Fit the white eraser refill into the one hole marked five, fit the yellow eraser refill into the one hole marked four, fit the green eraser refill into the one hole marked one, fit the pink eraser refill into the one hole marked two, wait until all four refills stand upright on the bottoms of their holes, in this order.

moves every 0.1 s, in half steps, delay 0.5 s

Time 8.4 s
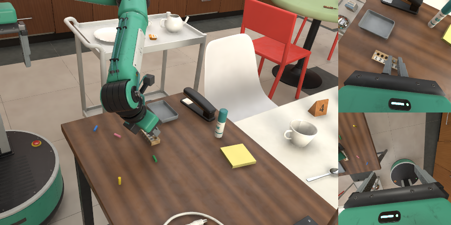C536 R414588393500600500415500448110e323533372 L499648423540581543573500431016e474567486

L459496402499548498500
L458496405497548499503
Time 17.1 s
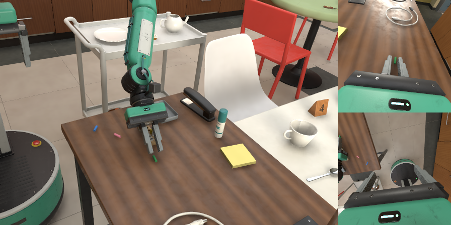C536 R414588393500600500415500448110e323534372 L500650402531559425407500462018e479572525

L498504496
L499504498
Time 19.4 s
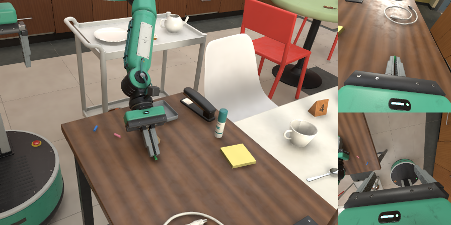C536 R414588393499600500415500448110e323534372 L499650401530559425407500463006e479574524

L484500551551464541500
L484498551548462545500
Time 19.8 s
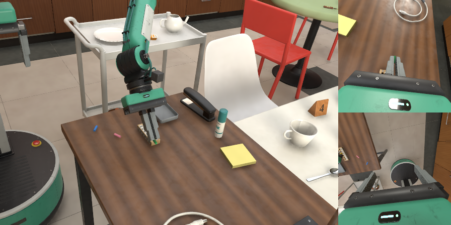C536 R414588393500600500415500448110e323534372 L498642409531582451417498444006e479563523

L485498553538464552500
L486498548533466551500e499514462
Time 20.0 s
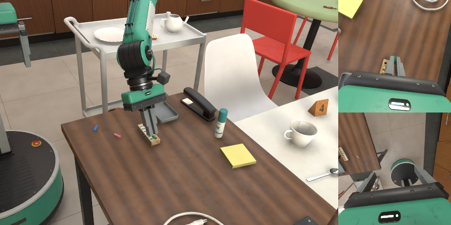C536 R414588393499600500415500448110e323534372 L497642413526591466423498436006e479561521

L488500542526468547500e499516467
L491506530517478534500
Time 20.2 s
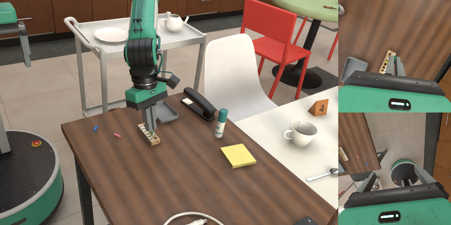C536 R414588393500600500415500448110e323534372 L496642419513598485434498425006e479559516

L492516520511488517500
L496516509505494506500
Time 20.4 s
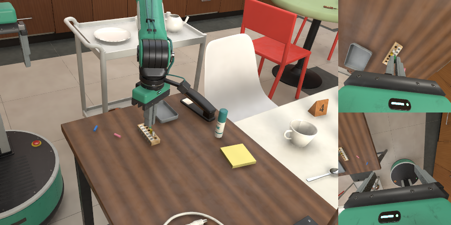C536 R414588393500600500415500448110e323534372 L495642424495600501445498416006e479560512

L497512504
hold
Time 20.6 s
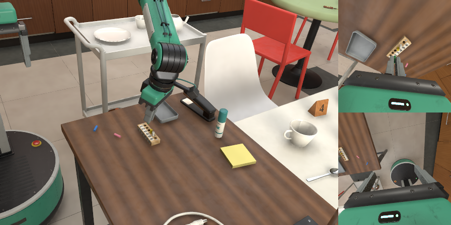C536 R414588393500600500415500448110e323534372 L493642430471595511459499409006e478562508

hold
hold
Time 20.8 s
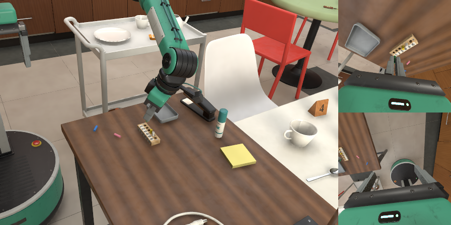C536 R414588393500600500415500448110e323534372 L493644432463592514464500407006e479564507

L498500501
L496504502
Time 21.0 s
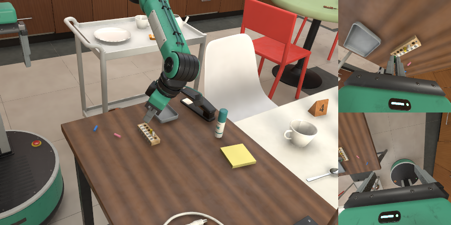C536 R414588393500600500415500448110e323534372 L493646433462592514465500406006e479565507

L494508501
L494506501
L494504501
L495502503
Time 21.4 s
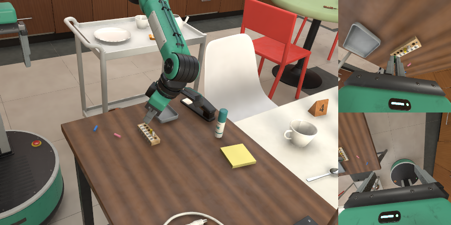C536 R414588393500600500415500448110e323534372 L493646433462592514465500406006e479565506

L495500503501500502500
L496500502503500510500
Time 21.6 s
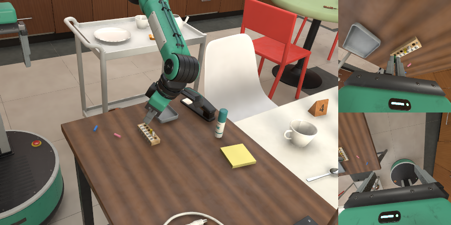C536 R414588393500600500415500448110e323534372 L493646433462592514465500406006e479565506

L497502499506500517500
L499502498508500520500
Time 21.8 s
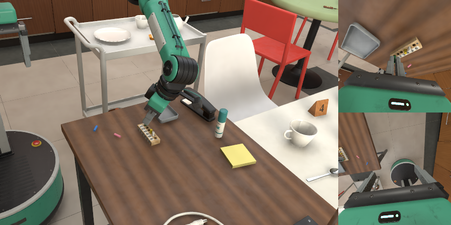C536 R414588393500600500415500448110e323534372 L492648433462592514465500406006e479566506

L500502500508500520500
L500502500506500517500
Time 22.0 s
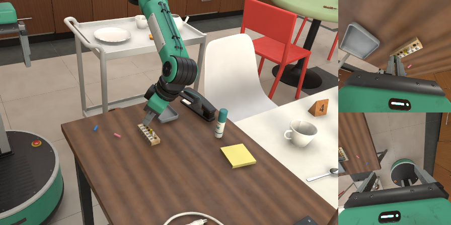C536 R414588393500600500415500448110e323534372 L492648433462592514465500406006e479566507

L500500500503500510500
hold
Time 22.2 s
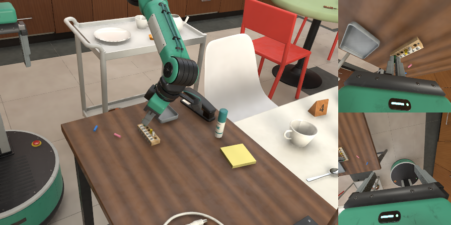C536 R414588393500600500415500448110e323534372 L492648433460590515465500406006e479567506

hold
L498496501499500498515
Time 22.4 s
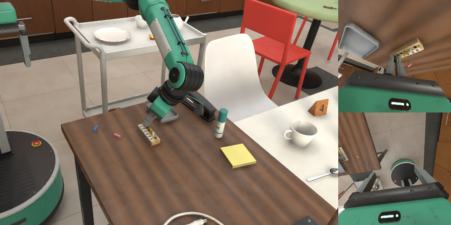C536 R414588393500600500415500448110e323534372 L492649433453586518465500406006e478569501

L500496500500500500510
hold
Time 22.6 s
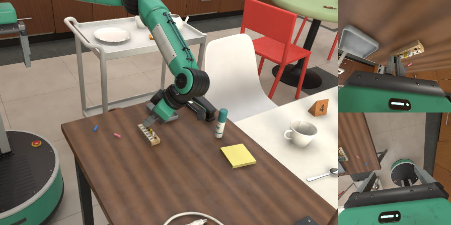C536 R414588393500600500415500448110e323534372 L492649433446582520465500406006e477571498

hold
L496496502
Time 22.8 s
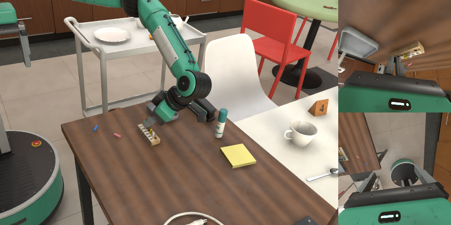C536 R414588393500600500415500448110e323534372 L492650433445581521465500406006e477572497

L500480500498500496500
L503466496495502491500e499476503
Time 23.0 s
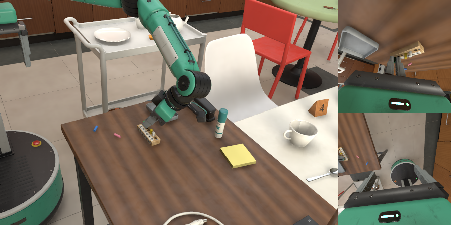C536 R414588393500600500415500448110e323534372 L492649433445581520465500406016e477572497

L491470491490504471500
L477482490481506449503
